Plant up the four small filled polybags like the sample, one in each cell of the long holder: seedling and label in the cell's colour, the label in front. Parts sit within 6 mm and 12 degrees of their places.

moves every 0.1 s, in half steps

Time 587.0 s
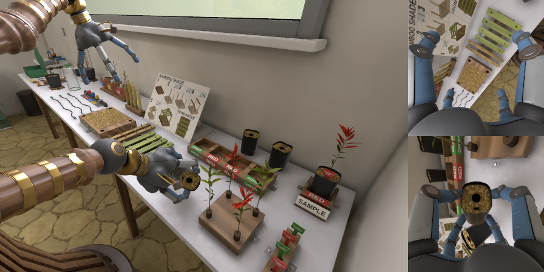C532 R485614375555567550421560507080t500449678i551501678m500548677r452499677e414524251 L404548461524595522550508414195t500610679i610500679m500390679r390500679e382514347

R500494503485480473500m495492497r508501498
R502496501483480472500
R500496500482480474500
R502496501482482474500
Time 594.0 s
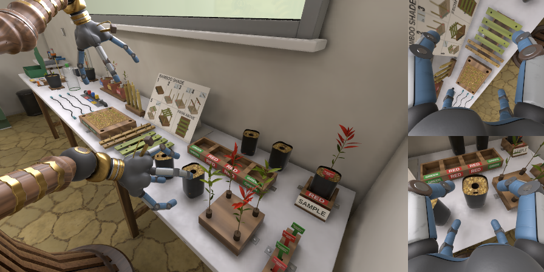C532 R477613371574555540497562422131t500425678i575500678m500575678r424500679e420525252 L404548461524595522550508414195t500610679i610500679m500390679r390500679e382514347

R484484495519518517500
R490486497520520520500
R490486497520520520500
R492484497520522520500
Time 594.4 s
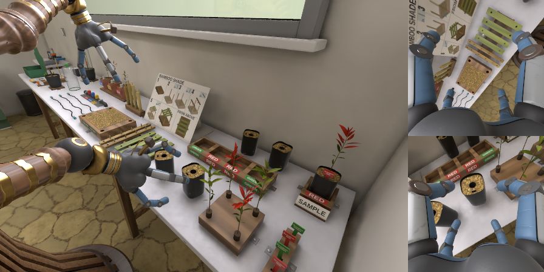C532 R475610370571560538475571434131t500425678i575500678m500575678r424500679e417524250 L404548461524595522550508414195t500610679i610500679m500390679r390500679e382514347

R492482497520522520500
R494482498518522519500
R494482501518522519500
R496482502518524519500
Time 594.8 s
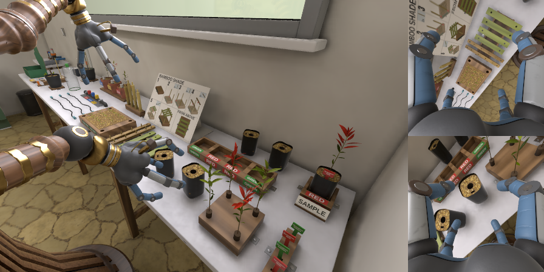C532 R474607370568565535454574451131t500425678i575500678m500575678r424500679e413524249 L404548461524595522550508414195t500610679i610500679m500390679r390500679e382514347

R497484500519524517500
R496482502518524516500
R496482502517524518500
R498482503517524518500
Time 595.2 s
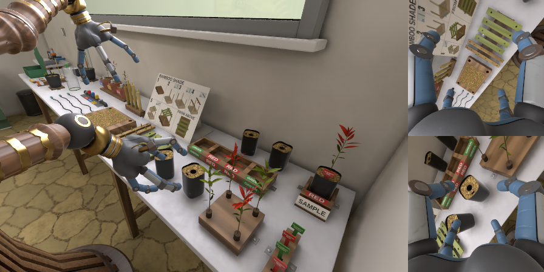C532 R474603370565569532437572471131t500425678i575500678m500575678r424500679e408524250 L404548461524595522550508414195t500610679i610500679m500390679r390500679e382514347

R500484503517524518500
R501482506518524516500
R502482504517526518500
R504484505515526517500
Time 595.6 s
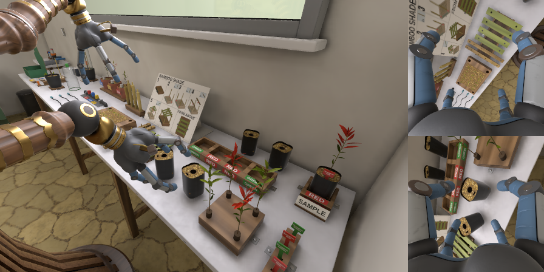C532 R474600371561574529424565494131t500425678i575500678m500575678r424500679e404525252 L404548461524595522550508414195t500610679i610500679m500390679r390500679e382514347

R505486506515526517500
R507488508515528517500
R507490510516528515500
R508494509515528514500
